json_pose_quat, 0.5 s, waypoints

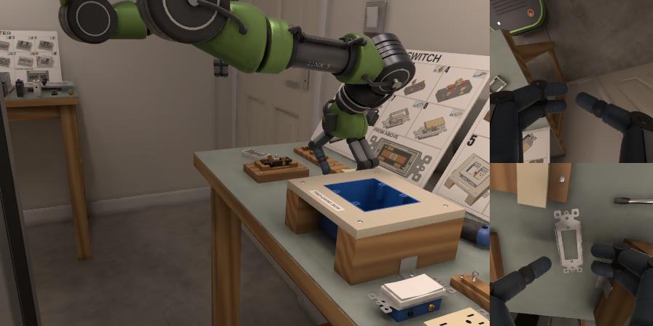R 522 -147 34, 0 0 -100, 27 -96 0, 45, tips 0 -32 129, 12 30 131, -12 30 131. L 455 368 172, 0 0 -100, 34 94 0, 9, tips 0 14 129, 12 -13 130, -12 -12 131. Base. Camera 80 -762 310, 35 88 -32, 93 -37 2
{"right": {"position": [0.522, -0.147, 0.034], "rotation": [0.001, -0.991, -0.137, 0.000], "gripper": 0.045, "thumb": [0.000, -0.032, 0.129], "index": [0.012, 0.030, 0.131], "middle": [-0.012, 0.030, 0.131]}, "left": {"position": [0.455, 0.368, 0.172], "rotation": [0.000, -0.173, -0.985, -0.001], "gripper": 0.009, "thumb": [0.000, 0.014, 0.129], "index": [0.012, -0.013, 0.130], "middle": [-0.012, -0.012, 0.131]}, "base": [0.000, 0.000, 0.000]}

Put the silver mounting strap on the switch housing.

{"right": {"position": [0.523, -0.146, 0.005], "index": [0.012, 0.031, 0.131], "middle": [-0.012, 0.031, 0.131]}, "left": {"thumb": [0.000, 0.013, 0.129]}}
